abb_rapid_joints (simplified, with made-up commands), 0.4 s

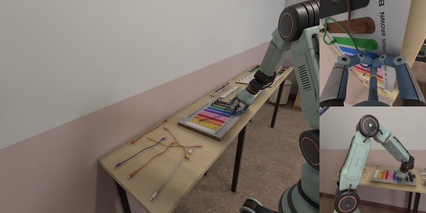R joints 54 12 119 60 49 122, 362 -272 36, 49 20 -85, -71 65 -26, 2, tips 0 -10 134, 4 3 130, -9 8 134. Torso joints 87. Base. Camera 53 584 495, 66 -62 -42, -72 -69 -9
MoveAbsJ [53.6,12.4,119.2,60.1,49.4,121.7], v10, fine, tool0;
g_MoveTo 2.2;
Set_thumb [0.0,-9.9,134.0];
Set_index [4.0,3.1,129.7];
Set_middle [-9.5,7.8,134.0];
Set_torso [86.9];
Set_base [0.0,0.0,0.0];

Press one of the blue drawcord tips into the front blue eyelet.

MoveAbsJ [52.7,12.3,118.4,56.5,48.2,125.4], v40, fine, tool0;
g_MoveTo 0.0;
Set_thumb [0.0,-0.9,127.1];
Set_index [-1.1,-0.8,125.8];
Set_middle [1.3,-0.5,124.1];
Set_base [-0.1,0.1,0.0];
